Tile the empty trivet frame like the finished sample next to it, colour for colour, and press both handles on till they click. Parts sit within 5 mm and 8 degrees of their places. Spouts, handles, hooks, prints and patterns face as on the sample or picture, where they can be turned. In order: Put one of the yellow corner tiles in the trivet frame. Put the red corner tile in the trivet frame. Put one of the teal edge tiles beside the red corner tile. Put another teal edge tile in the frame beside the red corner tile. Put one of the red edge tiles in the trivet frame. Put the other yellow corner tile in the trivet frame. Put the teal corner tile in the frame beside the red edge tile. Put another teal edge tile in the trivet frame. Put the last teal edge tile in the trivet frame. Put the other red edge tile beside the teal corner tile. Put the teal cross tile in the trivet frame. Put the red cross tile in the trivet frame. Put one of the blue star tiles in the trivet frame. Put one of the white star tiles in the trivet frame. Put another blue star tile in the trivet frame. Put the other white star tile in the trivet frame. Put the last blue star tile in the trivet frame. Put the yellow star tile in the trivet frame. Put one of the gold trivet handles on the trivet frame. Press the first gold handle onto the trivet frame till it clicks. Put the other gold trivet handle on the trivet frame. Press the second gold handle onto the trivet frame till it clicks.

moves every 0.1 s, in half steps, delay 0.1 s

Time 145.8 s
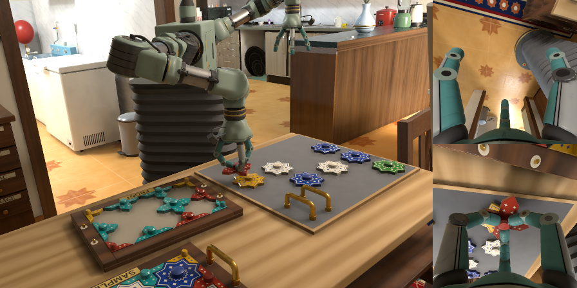C520 R503614497500600500471500596017t500483631i513507631m485508631e438528495 L577555680500600500485500401142t500582647i571459647m429459647e549509744

R348496393500494500500
R351496391500494500500
R348496393500492500500
R351496391498492499500e441480539
R350496393498492501500m507495496e451494531
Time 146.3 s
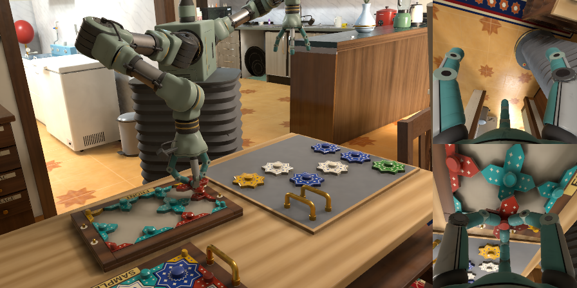C520 R473614475500600501467499594017t500483631i513507631m485508631e420519504 L577555680500600500485500401142t500582647i571459647m429459647e549509743

R350498393498492501500
R364508404
R390520422
R425526449
R458526473500498500500
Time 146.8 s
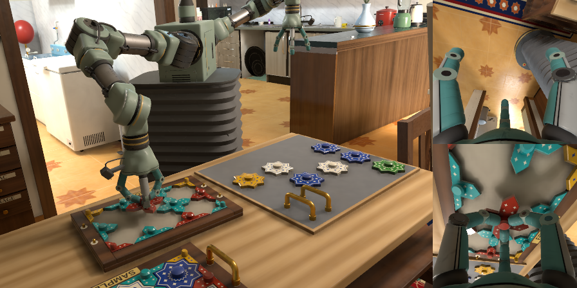C520 R448617456500600500464500593017t500483631i513507631m485508632e415522507 L577555680500600500485500401142t500582647i571459647m429459647e549509743

R482518491
hold
R498502501
hold
hold
hold
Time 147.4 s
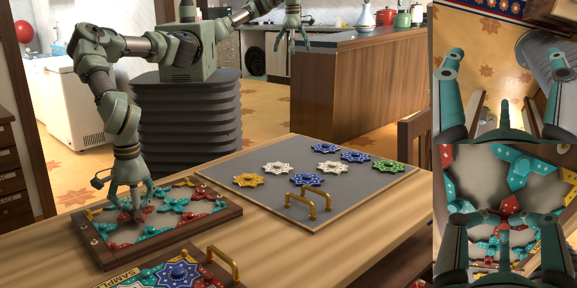C520 R446620455500600500463500593017t500483631i513507631m485508632e416524506 L577555680500600500485500401142t500582647i571459647m429459647e549509743

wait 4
R499496504
hold
R499496502
hold
hold
R499498502498498499500t500504498i494496497m507495495
R498502501
R498508501
R498512501
